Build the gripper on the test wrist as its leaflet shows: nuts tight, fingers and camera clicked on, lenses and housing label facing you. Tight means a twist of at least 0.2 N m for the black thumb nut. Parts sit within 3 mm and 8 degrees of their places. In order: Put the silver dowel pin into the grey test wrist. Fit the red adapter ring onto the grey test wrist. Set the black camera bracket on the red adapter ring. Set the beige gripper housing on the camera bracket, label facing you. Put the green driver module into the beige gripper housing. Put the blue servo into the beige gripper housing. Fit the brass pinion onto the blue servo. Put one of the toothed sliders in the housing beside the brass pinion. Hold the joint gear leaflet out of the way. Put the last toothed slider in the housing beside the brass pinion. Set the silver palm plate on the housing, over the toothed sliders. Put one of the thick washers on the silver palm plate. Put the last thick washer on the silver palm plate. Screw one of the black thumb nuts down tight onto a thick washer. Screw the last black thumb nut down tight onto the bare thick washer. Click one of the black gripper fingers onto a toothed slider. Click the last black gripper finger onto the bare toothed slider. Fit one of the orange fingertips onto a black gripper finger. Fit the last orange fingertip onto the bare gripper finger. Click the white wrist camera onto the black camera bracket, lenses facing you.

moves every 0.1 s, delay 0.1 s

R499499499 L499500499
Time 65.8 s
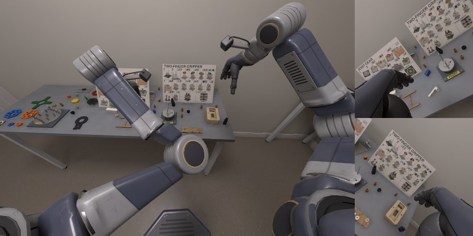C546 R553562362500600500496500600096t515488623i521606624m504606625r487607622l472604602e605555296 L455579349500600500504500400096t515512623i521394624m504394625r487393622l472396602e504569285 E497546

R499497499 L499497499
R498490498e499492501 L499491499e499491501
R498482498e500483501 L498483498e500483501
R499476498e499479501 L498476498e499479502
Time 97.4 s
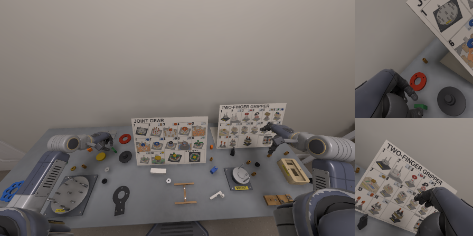C546 R606617328502598517513482598096t515488623i521606624m504606625r487607622l472604602e598616231 L405644336500600500483500401007t515469625i515436626m506456576r490460567l479461559e389608235 E497546

Lt500537497i504467497m497448542r496451553l496469547
Lt500526496i505477496m497450525r496437538l493438535
Lm502469507r499448512l493439512
Lm501482500
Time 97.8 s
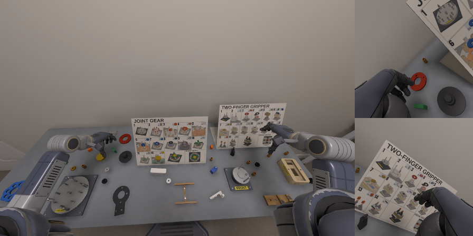C546 R606617328502598517513482598096t515488623i521606624m504606625r487607622l472604602e598616231 L405644336500600500483500401088t515508624i519398625m503412625r487420623l477433608e389608235 E497546

Lr501489498l499487494
hold
Lt500498501i501500500m501501500r500501500l500501500
L500502505t500499500i500498499m501500500r500501500l500501500
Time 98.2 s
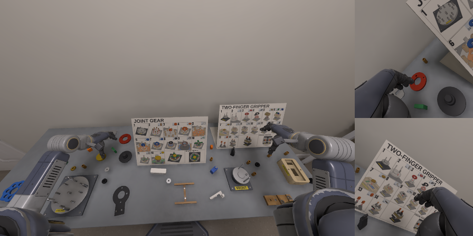C546 R606617328502598517513482598096t515488623i521606624m504606625r487607622l472604602e598616231 L405644336500600500483500401096t515512623i521397625m503394625r487394622l472396602e389608235 E497546

L500505513l500499500
L499510524i500496499r500499500l501500500
L499514535
L500517542l500500501
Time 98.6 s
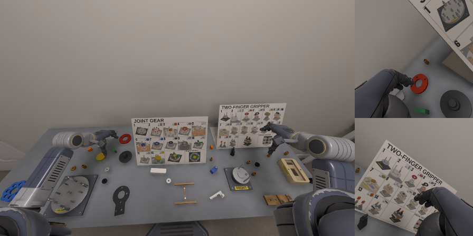C546 R606617328502598517513482598096t515488623i521606624m504606625r487607622l472604602e598616231 L405647342500600500483500401096t515511623i521399626m504394625r487395622l472396602e389607241 E497546

L500518544e502492542
L500519543e504491541
L500520541
L500524533l500498499
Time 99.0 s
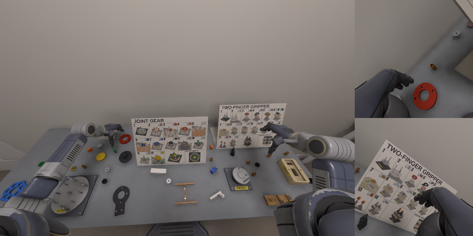C546 R606617328502598517513482598096t515488623i521606624m504606625r487607622l472604602e598616231 L405655361500600499483499401096t515511623i521396625m504394625r487394622l472398603e390604259 E497546

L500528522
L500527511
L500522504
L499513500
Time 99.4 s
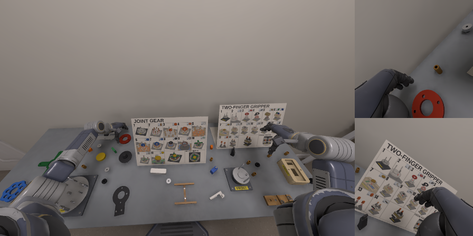C546 R606617328502598517513482598096t515488623i521606624m504606625r487607622l472604602e598616230 L405666372500600499483499401096t515511623i521396625m504394625r487394622l472396602e395605270 E497546

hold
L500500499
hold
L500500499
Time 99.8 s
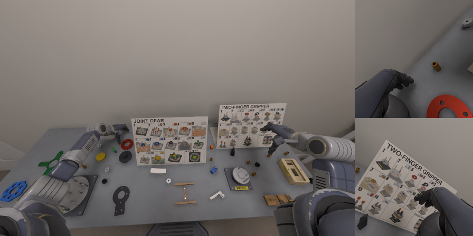C546 R606617328502598517513482598096t515488623i521606624m504606625r487607622l472604602e598616231 L405670373500600500483500401096t515511623i521396625m504394625r487394622l472396602e397606271 E497546

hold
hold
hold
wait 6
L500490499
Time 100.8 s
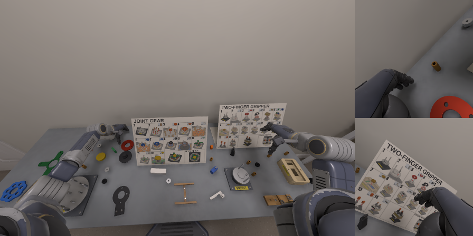C546 R606617328502598517513482598096t515488623i521606624m504606625r487607622l472604602e598616231 L405670373500600500483500401096t515511623i521396625m504394625r487394622l472396602e397606271 E497546

L501481498
L505475491500501500500e489493492
L510475483500503500500
L516485473500504500500
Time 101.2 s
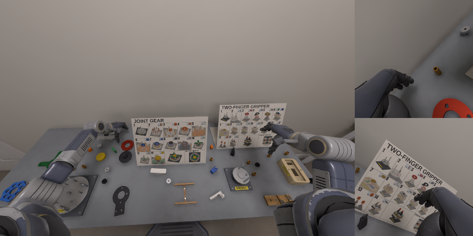C546 R606617328502598517513483598096t515488623i521606624m504606625r487607622l472604602e598616230 L407662370500600500482500402096t515511623i521396625m504394625r487394622l472396602e394604268 E497546

L520499467500504500500
L515513476500503500500
L508522488
L502523496499501500500
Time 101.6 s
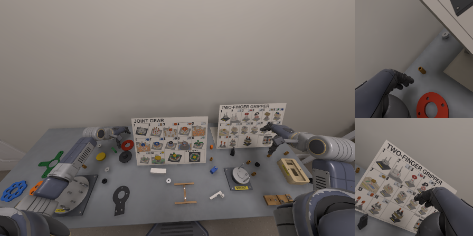C546 R606617328502598517513482598096t515488623i521606624m504606625r487607622l472604602e598616231 L413663360500600501477500403096t515511623i521396625m504394625r487394622l472396602e393609258 E497546

L500518499
L500509499
hold
hold
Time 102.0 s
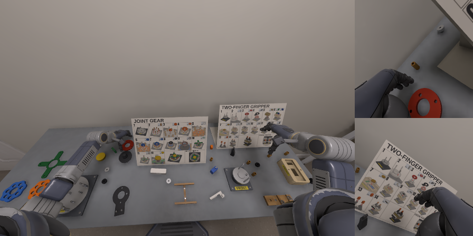C546 R606617328502598517513483598096t515488623i521606624m504606625r487607622l472604602e598616230 L414670359500600500476500403096t515511623i521396625m504394625r487394622l472396602e396611257 E497546

L500499499
hold
hold
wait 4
L500506499e499499501
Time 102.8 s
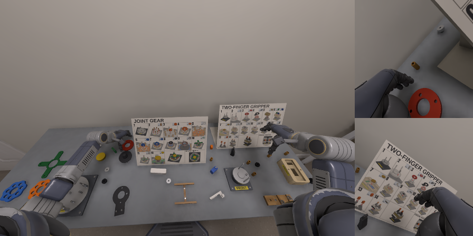C546 R606617328502598517513482598096t515488623i521606624m504606625r487607622l472604602e598616231 L414670359500600500476500403096t515511623i521396625m504394625r487394622l472396602e396611258 E497546

L500512499
L500513499
L500512499501500499500
L500510500
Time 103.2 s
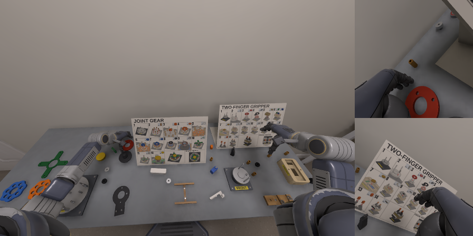C546 R606617328502598517513482598096t515488623i521606624m504606625r487607622l472604602e598616231 L414674359500600500476500403096t515511623i521396625m504394625r487394622l472396602e396612258 E497546

L500508499500500500500
L500504499
hold
hold
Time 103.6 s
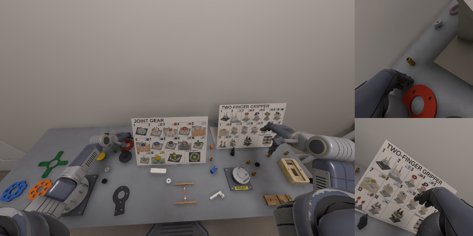C546 R606617328502598517513482598096t515488623i521606624m504606625r487607622l472604602e598616231 L413677360500600501476501403096t515511623i521396625m504394625r487394622l472396602e397613258 E497546

Lm499501501
Lt500490502i500505501m499507501r500505500l500503502
Li500505501
Lt500491501i500503500r500505500l500503502
Lt500494500m500506500r500505500l500504502
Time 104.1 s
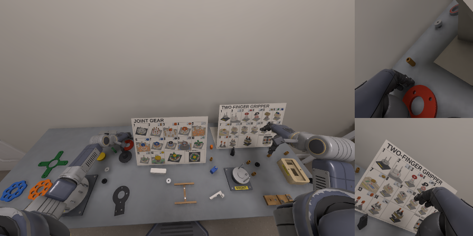C546 R606617328502598517513482598096t515488623i521606624m504606625r487607622l472604602e598616231 L414677360500600502476502403091t515506624i521402627m504396625r487398622l472398604e397613258 E497546

Lt500495500m500506500r500505500
Lt500494500r500505500l500504502
Lt500493501i500493498m500506501r500505500l500505502
Lt500498501m500506501r500505500l500505502
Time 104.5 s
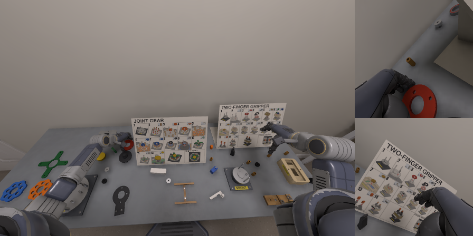C546 R606617328502598517513482598096t515488623i521606624m504606625r487607622l472604602e598616231 L414676360500600501476501403084t515502624i521403627m504401625r487404622l472404606e397613258 E497546

Lr500505500
Lt500499500m500506500r500505500l500506501
Lt500501500r500505500l500507501
Lm500505500r500505500l500507501
